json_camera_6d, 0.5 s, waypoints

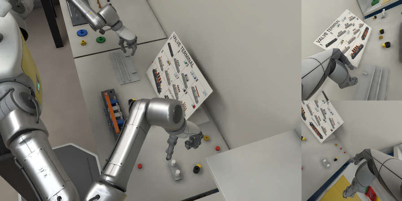R 100 160 936, -10 81 58, 83 -26 50, 93, tips 10 -3 134, 26 105 136, 6 107 135, -11 44 72. L -120 -262 1534, -2 60 80, -93 -30 20, 15, tips 15 -29 134, 17 -73 136, 7 -47 80, -11 -43 71. Base. Camera 1221, 2 -60 -80
{"right": {"position": [0.100, 0.160, 0.936], "rotation": [-0.551, -0.534, 0.641, 0.829, -0.257, 0.497], "gripper": 0.093, "thumb": [0.010, -0.003, 0.134], "index": [0.026, 0.105, 0.136], "middle": [0.006, 0.107, 0.135], "ring": [-0.011, 0.044, 0.072]}, "left": {"position": [-0.120, -0.262, 1.534], "rotation": [-0.358, 0.747, -0.561, -0.934, -0.297, 0.200], "gripper": 0.015, "thumb": [0.015, -0.029, 0.134], "index": [0.017, -0.073, 0.136], "middle": [0.007, -0.047, 0.080], "ring": [-0.011, -0.043, 0.071]}, "base": [0.000, 0.000, 0.000]}

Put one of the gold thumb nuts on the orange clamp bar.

{"right": {"position": [0.144, 0.145, 1.020], "rotation": [-0.551, -0.576, 0.605, 0.831, -0.306, 0.465], "gripper": 0.055, "thumb": [0.013, 0.017, 0.134], "index": [0.026, 0.086, 0.136], "middle": [0.006, 0.086, 0.135], "ring": [-0.011, 0.044, 0.071]}, "left": {"position": [-0.120, -0.262, 1.534], "rotation": [-0.358, 0.746, -0.562, -0.934, -0.297, 0.200], "gripper": 0.015, "thumb": [0.015, -0.029, 0.134], "index": [0.017, -0.073, 0.136], "middle": [0.007, -0.047, 0.080], "ring": [-0.011, -0.044, 0.071]}, "base": [0.000, 0.000, 0.000]}
